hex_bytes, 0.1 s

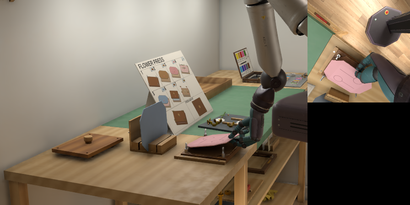R 237 454 1467, -79 47 39, 42 88 -23, 0, tips 15 42 123, 20 53 126, 7 52 125, -10 43 57, -22 42 51. Base. Camera 505, -1 22 98, 100 4 0

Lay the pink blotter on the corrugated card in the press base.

805807803800800800FFC7E974585981086F82D812865838800800800800800800800800800
